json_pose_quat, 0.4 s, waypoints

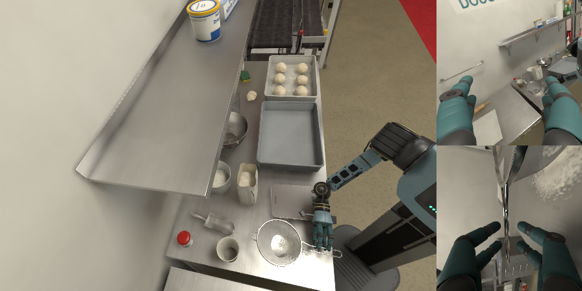R 321 -162 60, 69 68 -24, -12 -22 -97, 25, tips 19 -21 131, 19 21 131, -19 21 131, -19 -21 131. L 357 357 610, 37 -92 -12, -88 -31 -36, 112, tips 19 66 131, 19 -66 131, -19 -66 131, -19 66 131. Camera 668 -130 1050, -23 -57 -79, -83 54 -14
{"right": {"position": [0.321, -0.162, 0.060], "rotation": [0.560, -0.737, 0.277, -0.257], "gripper": 0.025, "thumb": [0.019, -0.021, 0.131], "index": [0.019, 0.021, 0.131], "middle": [-0.019, 0.021, 0.131], "ring": [-0.019, -0.021, 0.131]}, "left": {"position": [0.357, 0.357, 0.610], "rotation": [0.266, 0.531, -0.526, 0.608], "gripper": 0.112, "thumb": [0.019, 0.066, 0.131], "index": [0.019, -0.066, 0.131], "middle": [-0.019, -0.066, 0.131], "ring": [-0.019, 0.066, 0.131]}}

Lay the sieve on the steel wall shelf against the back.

{"right": {"position": [0.323, -0.160, 0.060], "rotation": [0.559, -0.738, 0.277, -0.257], "gripper": 0.020, "thumb": [0.019, -0.016, 0.131], "index": [0.019, 0.017, 0.131], "middle": [-0.019, 0.017, 0.131], "ring": [-0.019, -0.017, 0.131]}, "left": {"position": [0.357, 0.356, 0.610]}}
